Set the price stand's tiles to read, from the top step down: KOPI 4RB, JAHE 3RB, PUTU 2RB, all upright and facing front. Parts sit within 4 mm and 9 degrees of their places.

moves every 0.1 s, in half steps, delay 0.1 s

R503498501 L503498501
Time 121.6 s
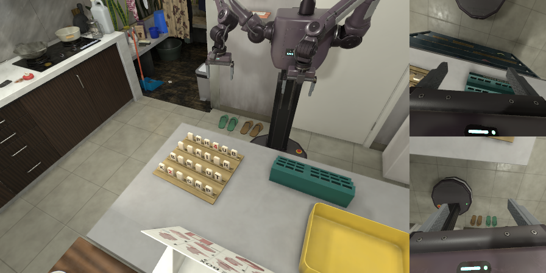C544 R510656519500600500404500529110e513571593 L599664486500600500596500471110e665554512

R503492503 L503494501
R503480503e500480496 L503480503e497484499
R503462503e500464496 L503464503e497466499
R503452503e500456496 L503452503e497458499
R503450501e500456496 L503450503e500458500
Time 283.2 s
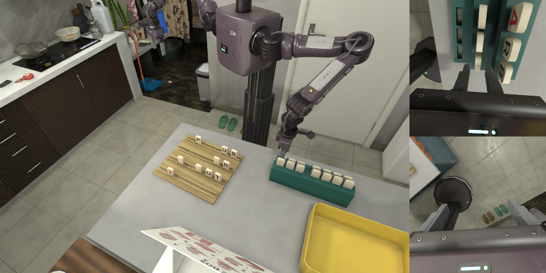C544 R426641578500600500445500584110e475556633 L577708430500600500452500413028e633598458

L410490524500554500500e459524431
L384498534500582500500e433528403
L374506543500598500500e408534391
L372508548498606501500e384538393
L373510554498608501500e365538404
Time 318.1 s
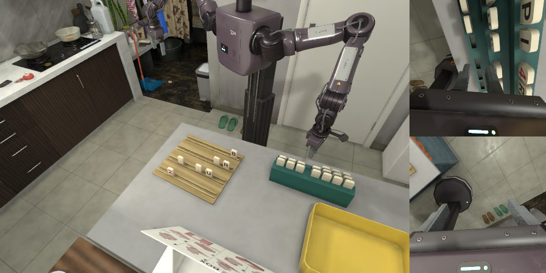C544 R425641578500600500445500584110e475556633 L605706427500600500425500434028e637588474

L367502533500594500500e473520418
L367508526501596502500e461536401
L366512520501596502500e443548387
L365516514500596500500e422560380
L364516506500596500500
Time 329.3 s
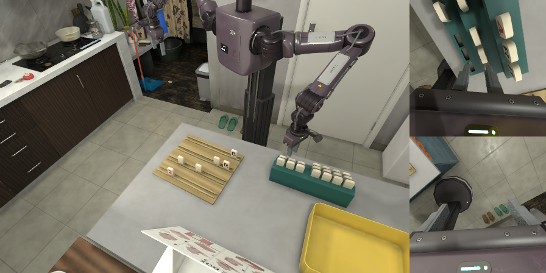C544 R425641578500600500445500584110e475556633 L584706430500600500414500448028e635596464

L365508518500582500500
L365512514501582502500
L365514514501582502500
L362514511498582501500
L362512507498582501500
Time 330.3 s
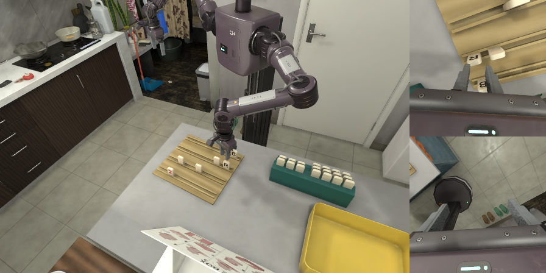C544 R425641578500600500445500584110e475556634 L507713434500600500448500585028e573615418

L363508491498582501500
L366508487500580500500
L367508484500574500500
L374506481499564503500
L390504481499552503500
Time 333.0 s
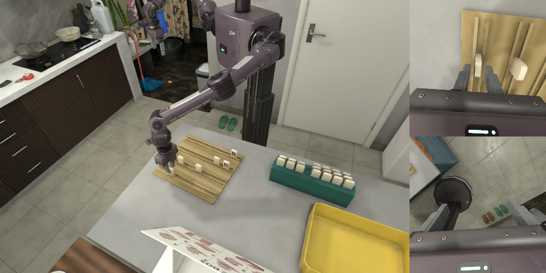C544 R425641578500600500445500584110e476556634 L445723426500600500552500585028e511622445

L505514502
hold
hold
hold
L504498500
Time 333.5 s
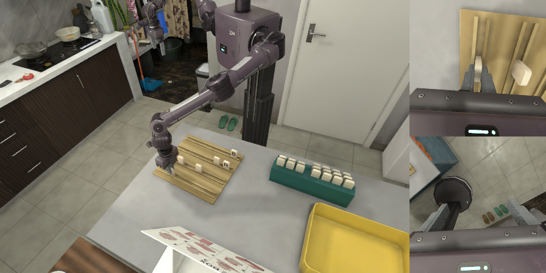C544 R425641578500600500445500584110e476556634 L445726426500600500552500585011e509625447

hold
hold
hold
L506486499
L506474499
L505466502
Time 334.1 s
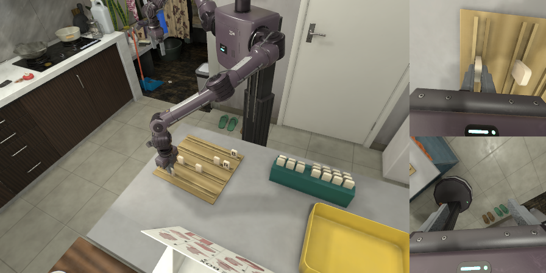C544 R425641578500600500445500584110e476556634 L444725426500600500552500585011e510624447

L508464503
L518464501500498500500
L534464502502494499500
L567466502502486499500
L598466501500476500500
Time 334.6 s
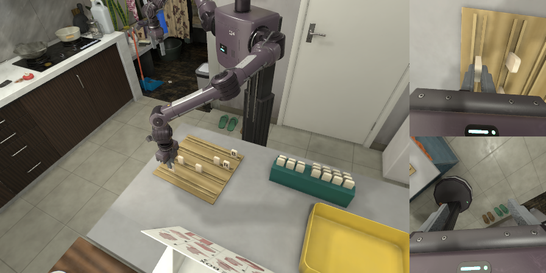C544 R425642578500600500445500584110e476556634 L448716427500600500550500587011e516618438

L622464501501460502500
L636464503503446501500
L641464505502432499500
L642466507501420497500e632488470
L639466506502416499500e631478483
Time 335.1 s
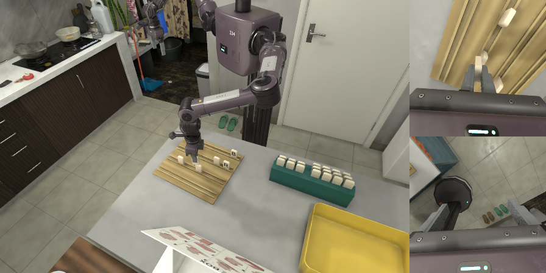C544 R426641578500600500445500584110e476556634 L480706427499600500509500600011e550614420

L639466506502414499500
L639464506502414499500
L641464505501412497500
L641466505501412497500
L641468505502414499500
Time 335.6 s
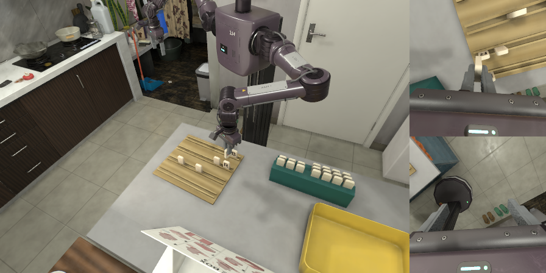C544 R425641578500600500445500584110e476556634 L518697428499600499434500575011e589609421

L642474507502414499500
L640478508502412499500e623474599
L639486506502412499500e609448612
L639494504502414499500e586424619
L639508504501414497500e563430616
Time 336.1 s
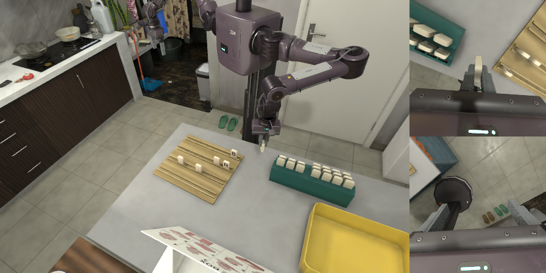C544 R426641578500600500445500584110e475556633 L556690429499600500400499501011e625602446

L636524503499416498500e547454611
L627542503500420500500e536478596
L615556502500424500500e524494571
L596566502500436500500e511508539
L572572504500450500500e507518515
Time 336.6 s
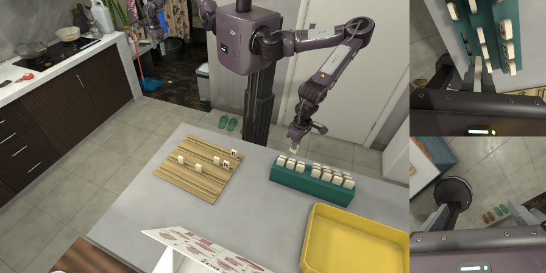C544 R425641578500600500445500584110e475556633 L589697430499600500424500435011e637591473

L547572502499466498500e505526496
L525568502499480498500e500528480
L512552501e497526479
L503534503e497518484
L501518502498500501500
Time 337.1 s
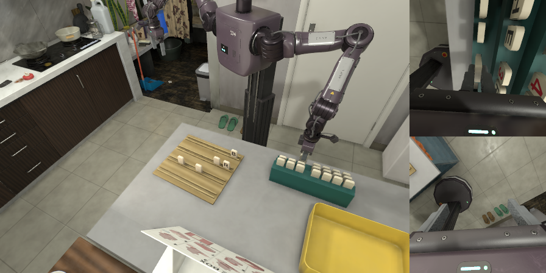C544 R426641578500600500445500584110e475556633 L604718430500600501452500412011e638597472

hold
hold
hold
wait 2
L499500503
L497500503
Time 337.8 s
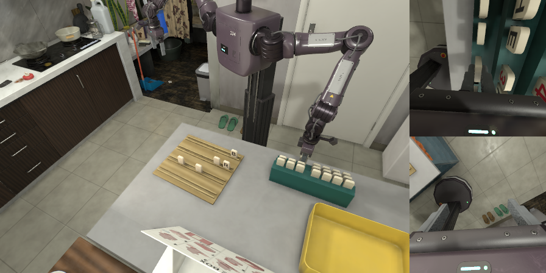C544 R425641578500600500445500584110e475556633 L604720430500600500452500412011e638598471

L497498503
L499498503
hold
hold
L501500502
L501504502
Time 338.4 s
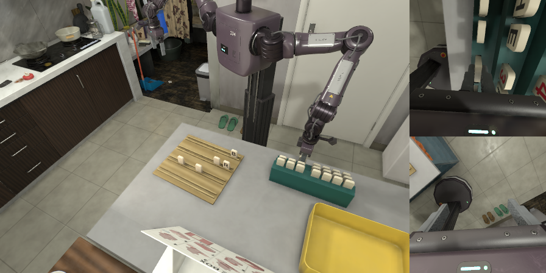C544 R425641578500600500445500584110e475556633 L603720430500600500452500412011e638598471

L501508502
L500510500
L500510500
L501510502
L501510502
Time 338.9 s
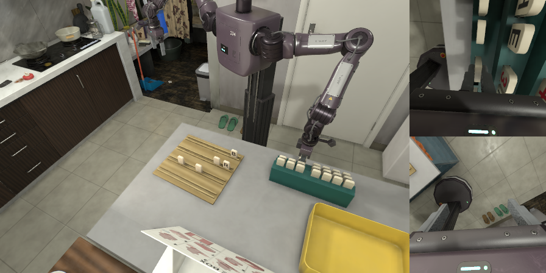C544 R425641578500600500445500584110e475556633 L603722430500600500452500412011e638599469

L501510502
L501508502
L501506502
hold
hold
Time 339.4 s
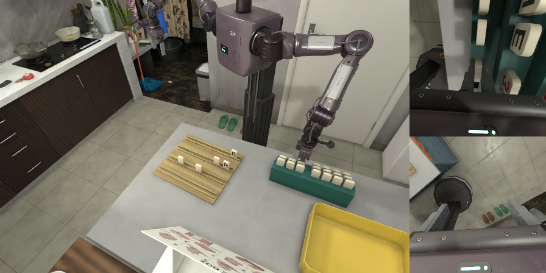C544 R425641578500600500445500584110e475556633 L603725430500600500452500412011e637601468

L503498501500500500517
hold
hold
L502500504
hold
hold
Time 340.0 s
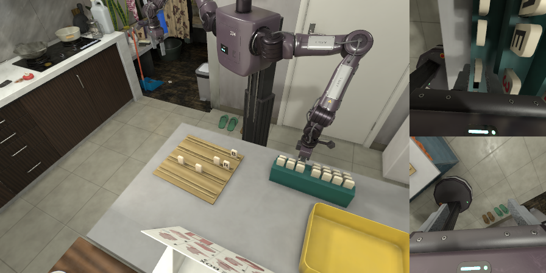C544 R425641578500600500445500584110e475556633 L603725430500600500452500412028e637601468

L501496502
L501480502
L501464502
L501452502e505482524
L499446503500504500500e507478530
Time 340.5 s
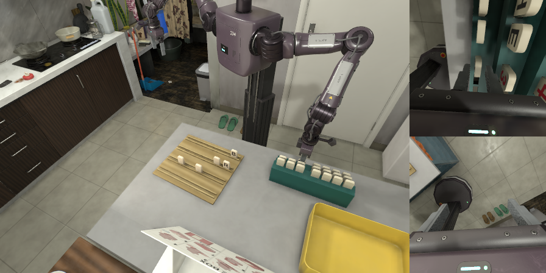C544 R426641578500600500445500584110e475556633 L603721430500600500452500412028e638598470

L490446502500520500500e502476519
L477452502500542500500e497474503
L446462503500570500500e489482476
L411472504500596500500e483492448
L383486504500608500500e470510417
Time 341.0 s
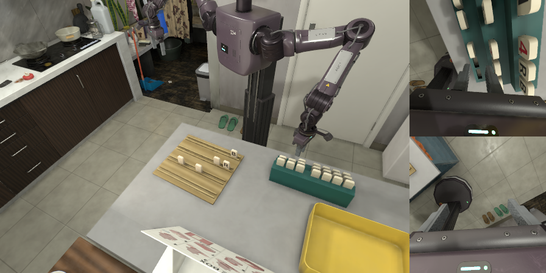C544 R426641578500600500445500584110e475556633 L594707431500600500421500439028e637592472

L368498506500610500500e455526393
L362506507500610500500e438538381
L364512506500610500500e423548381
L364518506500610500500
L364520506500610500500
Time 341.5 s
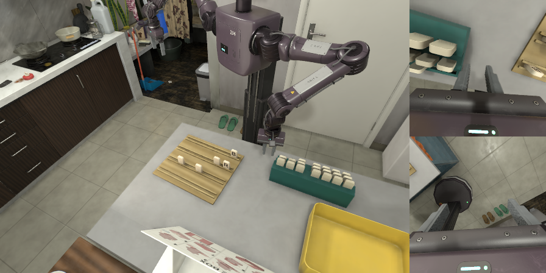C544 R425641578500600500445500584110e475556633 L557708432500600500408500540028e623600443

L365520508501610502500
L369522508499610503500
L384522507498612501500
L404520507498610501500e399532467
L429516504501606502500e423516481
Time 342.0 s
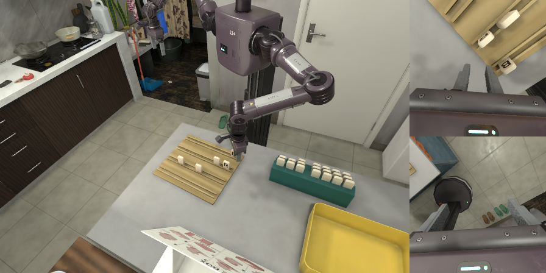C544 R425641578500600500445500584110e475556633 L522715433500600500490500600028e591614422

L453514502500596500500
L475512503498568501500
L490508502501538502500
L498502501501516502500
hold
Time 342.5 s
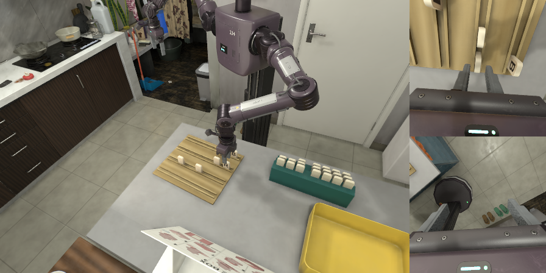C544 R425641578500600500445500584110e476556634 L513718433500600500552500585028e578617419

L503500501500500500500
hold
hold
L503510501
L503520501
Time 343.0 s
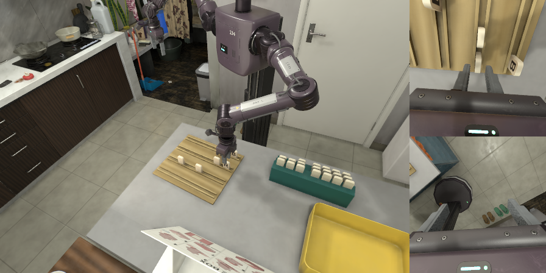C544 R425641578500600500445500584110e475556634 L513719433500600500553500585028e578618419

L501528502
L500530500498500501472
L503524501
L501516502
hold
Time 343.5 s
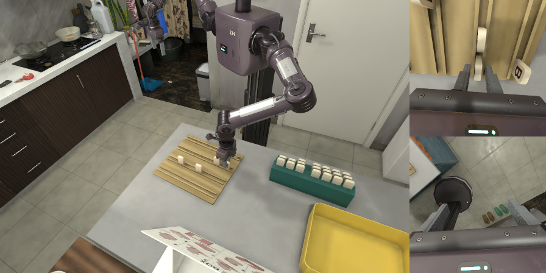C544 R425641578500600500445500584110e475556634 L513726433500600500553500585020e576620419

hold
hold
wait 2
L503476501
L503450501
L508440498
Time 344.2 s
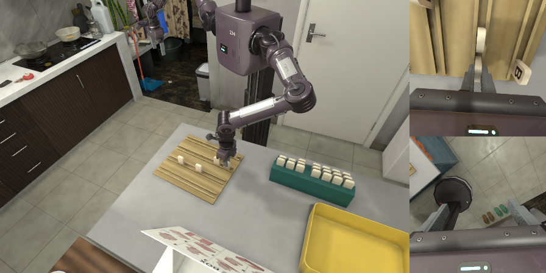C544 R425641578500600500445500584110e475556634 L513725433500600500553501585011e577620419

L519444498
L548448493502494499500
L580450487502486499500
L610456486500462500500
L630460486500438500500
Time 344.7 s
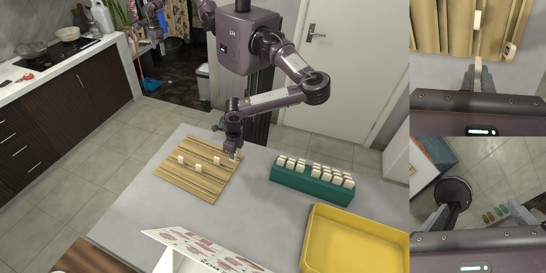C544 R425641578500600500445500584110e475556634 L523710432500600500548500588011e591613422

L639464491500418500500
L640466497502404499500e622462598
L639472504502398499500e610466614
L636478512500398500500e595466628
L631488516499398498500e571468626
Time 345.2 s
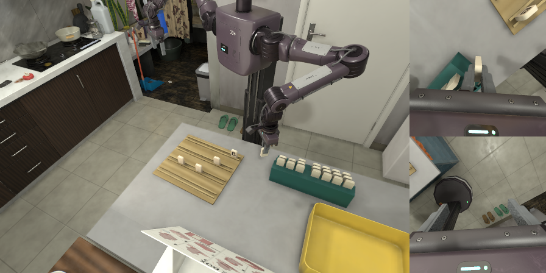C544 R426641578500600500445500584110e475556633 L560700430499600501471499596011e626602446

L621498519501398497500e555476620
L601508517500398500500e535484600
L580516516500398500500e523500578
L554526512502398499500e512512545
L532534507500398500500e500498509
